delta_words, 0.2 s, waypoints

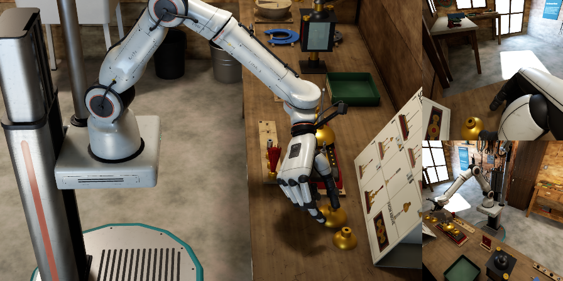R 280 963 1098, 47 80 -37, -62 0 -79, 27, tips 21 33 176, 21 101 178, 9 62 105, -14 57 94, -31 55 85. Base. Camera 1040, -1 57 82, 100 1 0

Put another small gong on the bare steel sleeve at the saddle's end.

R right 11 down 8 near 10 tipnear 1 cw 1 tipright 1 close 1t500500500i500499500m500500500r500500500l500500500 B500500500
